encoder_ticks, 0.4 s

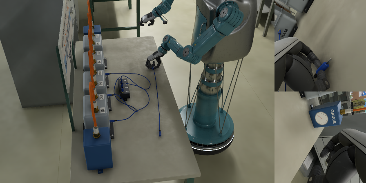R joints 42 64 -65 133 9 -95 52, 403 -350 174, 1 -55 -84, 100 2 0, 13, tips 18 27 106, 17 67 107, 7 44 74. L joints 38 -6 -83 71 -8 -87 78, 394 -57 -2, 0 21 -98, -100 -2 -1, 0, tips 17 -36 106, 19 -57 108, 6 -45 63. Torso joints 340. Base. Camera 688 1631 1204, -9 -77 -63, -99 12 -1
2520,2772,1304,3559,2152,967,2640,13,18,27,106,17,67,107,7,44,74,2480,1976,1101,2859,1962,1055,2937,0,17,-36,106,19,-57,108,6,-45,63,340,0,0,2048

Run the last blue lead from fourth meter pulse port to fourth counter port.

2520,2772,1304,3559,2152,967,2640,13,18,28,106,18,66,107,7,44,74,2481,1977,1098,2858,1966,1059,2939,5,17,-32,106,18,-59,108,6,-45,63,339,0,0,2048
